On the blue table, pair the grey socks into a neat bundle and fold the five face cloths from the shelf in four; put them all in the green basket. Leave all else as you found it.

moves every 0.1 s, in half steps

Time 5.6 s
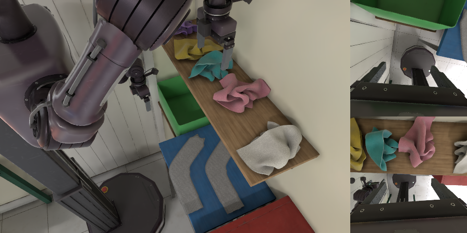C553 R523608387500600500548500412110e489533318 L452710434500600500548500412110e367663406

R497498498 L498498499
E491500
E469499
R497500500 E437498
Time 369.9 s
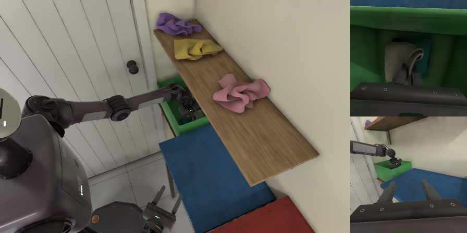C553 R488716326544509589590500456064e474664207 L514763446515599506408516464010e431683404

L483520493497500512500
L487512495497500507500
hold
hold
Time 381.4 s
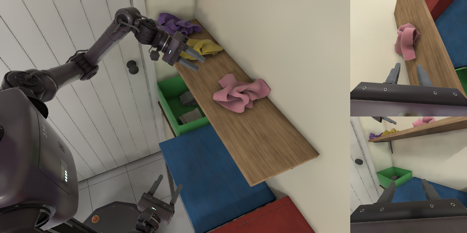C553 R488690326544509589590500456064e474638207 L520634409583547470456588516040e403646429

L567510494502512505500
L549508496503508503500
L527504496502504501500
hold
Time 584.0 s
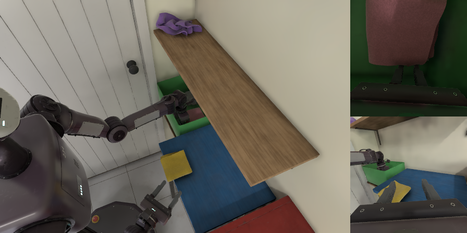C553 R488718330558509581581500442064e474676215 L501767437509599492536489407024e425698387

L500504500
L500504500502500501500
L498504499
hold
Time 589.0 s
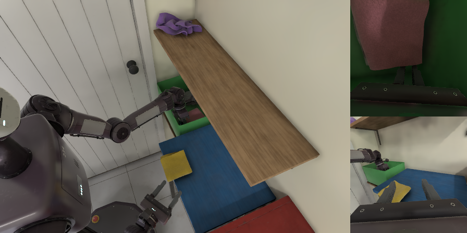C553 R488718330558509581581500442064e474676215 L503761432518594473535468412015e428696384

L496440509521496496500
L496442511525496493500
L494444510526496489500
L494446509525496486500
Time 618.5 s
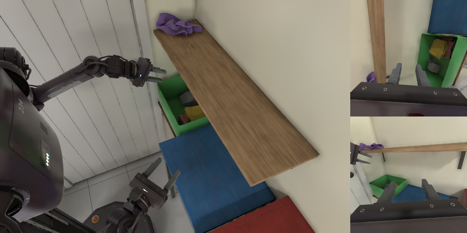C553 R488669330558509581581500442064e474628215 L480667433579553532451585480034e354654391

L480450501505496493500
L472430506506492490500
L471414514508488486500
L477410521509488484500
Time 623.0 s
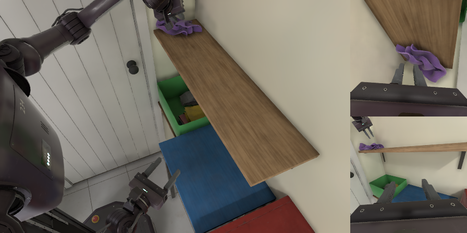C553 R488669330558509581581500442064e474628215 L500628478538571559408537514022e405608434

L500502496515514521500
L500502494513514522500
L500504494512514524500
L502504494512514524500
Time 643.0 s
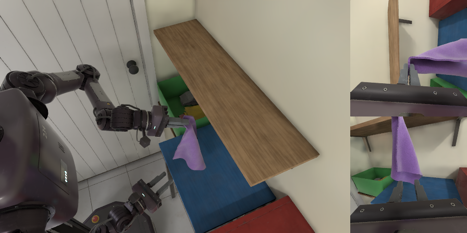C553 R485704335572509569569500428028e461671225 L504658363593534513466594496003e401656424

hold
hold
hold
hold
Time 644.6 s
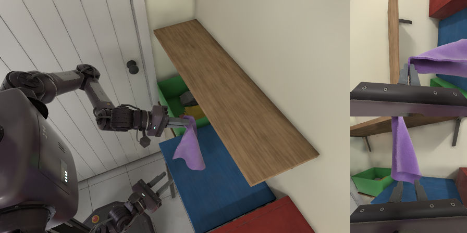C553 R485704335572509569569500428028e461671225 L504658363593534513466594496003e401656424

hold
hold
hold
hold
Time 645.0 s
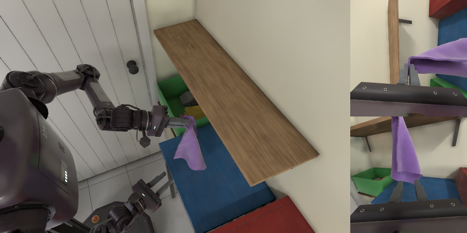C553 R485704335572509569569500428028e461671225 L504658363593534513466594496003e401656424

hold
hold
hold
hold
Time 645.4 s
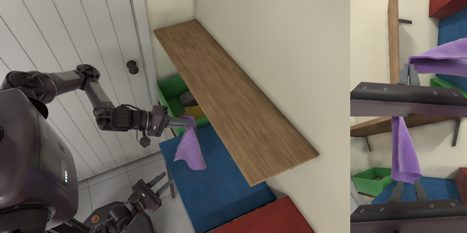C553 R485704335572509569569500428028e461671225 L504658363593534513466594496003e401656424

hold
hold
hold
hold
hold
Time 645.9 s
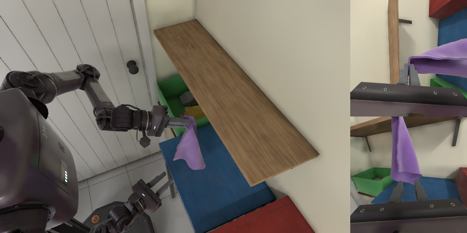C553 R485704335572509569569500428028e461671225 L504658363593534513466594496003e401656424

hold
hold
hold
hold
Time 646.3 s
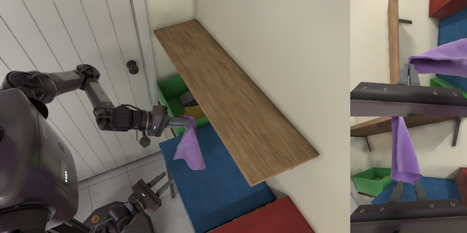C553 R485704335572509569569500428028e461671225 L504658363593534513466594496003e401656424

hold
R500496506500504500500
R500492515500508500500e483520517
R500486526500510500500e469532524
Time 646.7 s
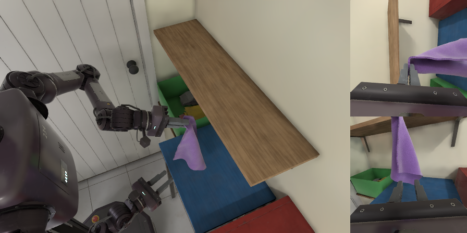C553 R485703337574509567567500426028e459673226 L504658363593534513466594496003e401656424

R500484532500514500500e461538534
R500482537501516498500e455540542
R501482535501514498500e452538543
R500482532500514500500e453532542
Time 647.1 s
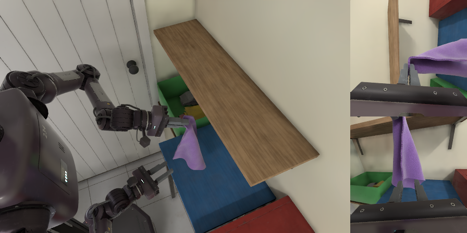C553 R486700345581508559559500419028e449682235 L504658363593534513466594496003e401656424

R500484526500512500500e454526540
R501488520500510500500e464520531
R499492513500506500500e474514522
hold
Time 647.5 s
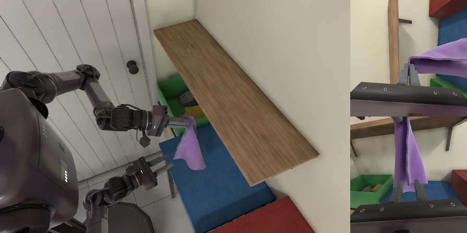C553 R486698349585508552553500415028e441686241 L504658363593534513466594496003e401656424

hold
hold
hold
R504500501
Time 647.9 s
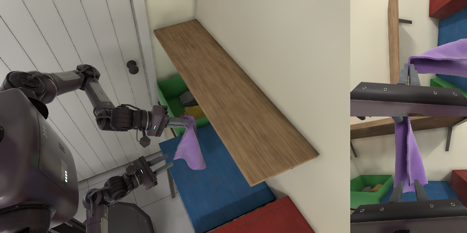C553 R486697350585508552552500415028e441686242 L504658363593534513466594496003e401656424

R509500506e492502503
R514498508e487504506
R518500509e491502507
R520500508e501502509
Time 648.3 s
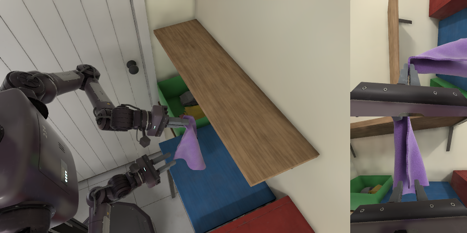C553 R490698352585508552552500415028e439687242 L504658363593534513466594496003e401656424

R520500508e509500510
R518500509
R516500509
R511500504
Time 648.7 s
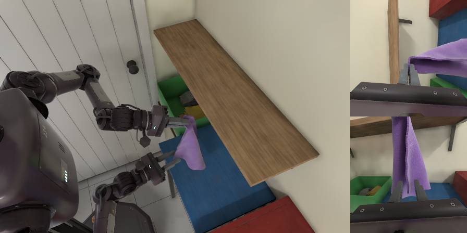C553 R494698354585508552553500415028e441687244 L504658363593534513466594496003e401656424

R507498503
hold
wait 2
R499500497500500500472
hold
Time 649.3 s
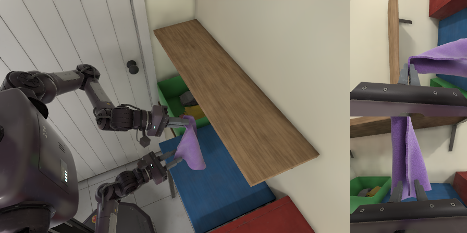C553 R495698355585508552553500415028e441687245 L504658363593534513466594496003e401656424

hold
hold
hold
hold
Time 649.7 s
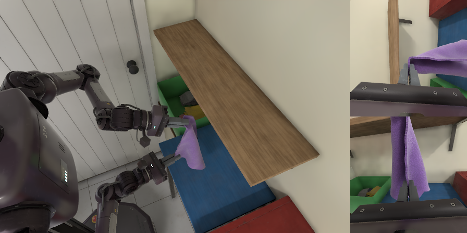C553 R495698354585509552553500415003e441687245 L504658363593534513466594496003e401656424

hold
hold
hold
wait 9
R499496493494498500500 L494502498497500501500
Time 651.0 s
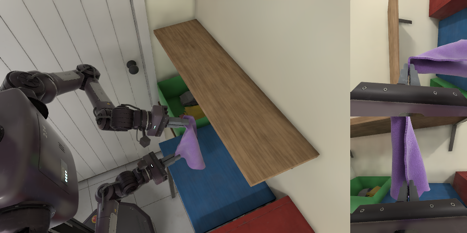C553 R495698354585509552553500415003e441687245 L504658363593534513466594496003e401656424

R500496485488494497500 L489506500497502503500
R503496477481490494500 L484508502495504502500
R502494473475488492500 L481512503494504504500
R502494473473486493500 L479516504493504506500
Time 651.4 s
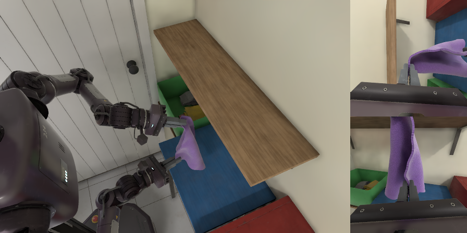C553 R496697350582513556558486419003e445684238 L501660364592537510463593493003e392661422

R504496474473486493500 L479516504491506505500
R505494472473486493500 L479516504491506505500
R502492473473486493500 L481518505493504506500
R502494475473486493500e532468463 L481518503493504506500e463518481
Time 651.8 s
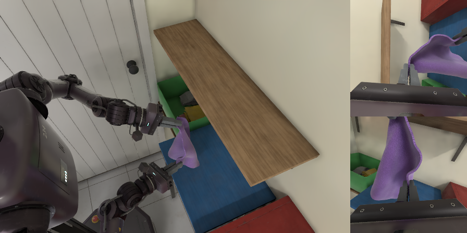C553 R497696345576522561565467431003e451678228 L497664366591542504459591489003e380665419

R503494475473486493500 L480518503493504506500
R503492475473486493500 L480518503493504508500
R501492477473486493500 L481518505493504508500
R501492477473486493500 L481518503491504505500
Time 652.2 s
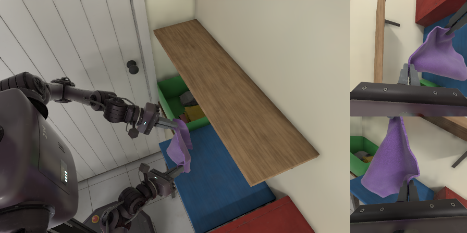C553 R497695340571531563569451447003e456671220 L493668367589546499454588486003e373667417

R500492478474486494500 L481520503491504505500
R500492478474486494500 L481520503493504506500
R500492478473486493500 L480520501493504508500e485496500
R499490480473486493500 L481518499493504508500e487496501
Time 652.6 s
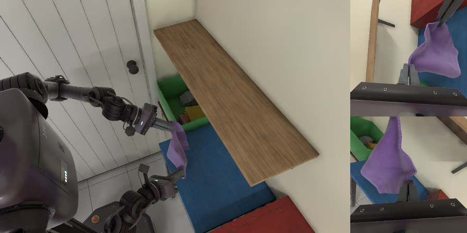C553 R498693335566541563571439466003e460663214 L490673368586550493450585482003e368665417

R499488480473486493500 L480520501493506506500e485488505
R499488482473486493500 L480520501493506506500
R499490482473486493500 L480520501493504508500
R499488482473486493500 L482520501493504508500
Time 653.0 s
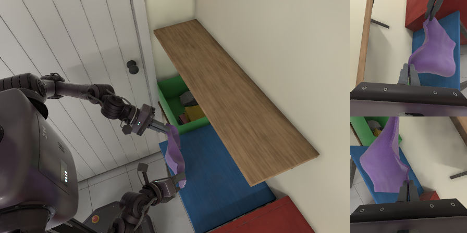C553 R498691331562551560570430487003e464656209 L486677368583554487445581480003e364662419

R499486482473486493500 L482520501491504505500
R499488482473486493500 L481522499491504505500
R496488483473486493500 L483522500493504506500
R495488485474486494500 L485520500493504506500
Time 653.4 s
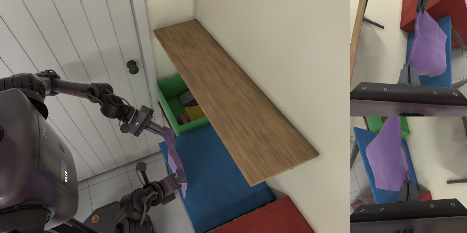C553 R498688327559559555566426509003e466650207 L482682369580556481441577477003e361659420

R496490488478488496500 L486518499494504504500
R498494488483492495500 L487512499497504503500
R497496492488494497500e512506513 L492508499497502503500
R498498495492496499500 L494504500
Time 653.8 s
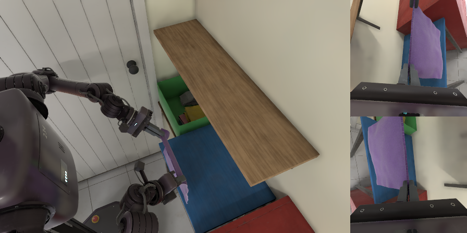C553 R498686325557564551563426523003e468650209 L480685369578558477438575476003e359657421

hold
hold
hold
hold
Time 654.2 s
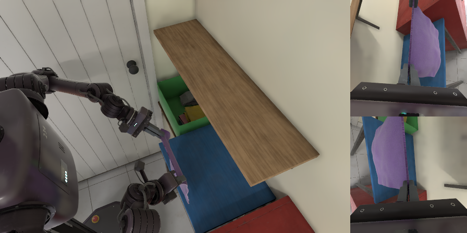C553 R498686325557565550563426525003e469651210 L480686369578558477438574475003e358657421

hold
hold
L498500499
hold
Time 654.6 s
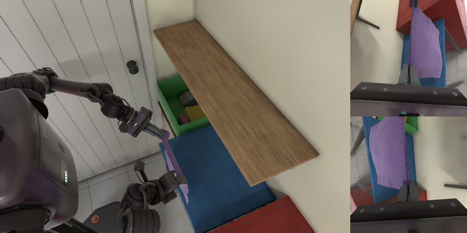C553 R498686325557565550563426525003e469651210 L480686369578558477438574475003e358657421

hold
hold
hold
hold
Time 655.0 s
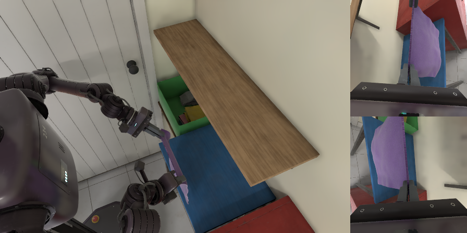C553 R498687325557565550563426525003e469651210 L480686368578558477438574475003e358657421

hold
hold
hold
hold
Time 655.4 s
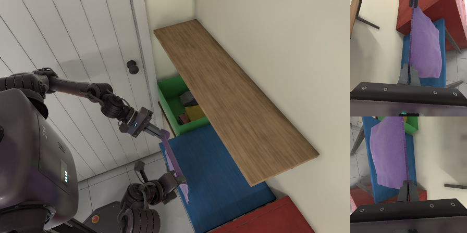C553 R498687325557565550563426525003e469651210 L480686368578558477438574475003e358657421

hold
hold
hold
hold
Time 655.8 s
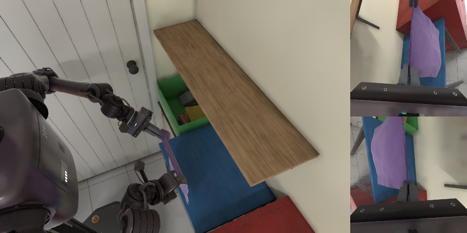C553 R498687325557565550563426525003e469651210 L480686368578558477438574475003e358657421

hold
R486504492499500502500 L485502494499500504500
R471508486497500507500 L470506488499500508500
R455516482496500511500 L455514482497498512500
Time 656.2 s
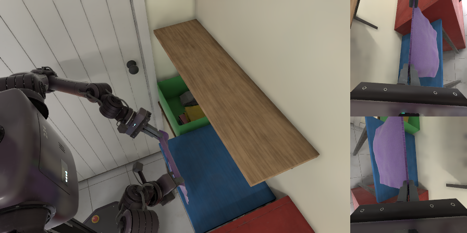C553 R496687324555567550565428525003e468651209 L477686367577560476436572475003e357655421

R448524479494500515500 L447522481494498515500
R452528481491500516500 L451526483493500517500
R461532484491500516500 L461530484493500517500
R473540487494502515500 L474536490494500515500
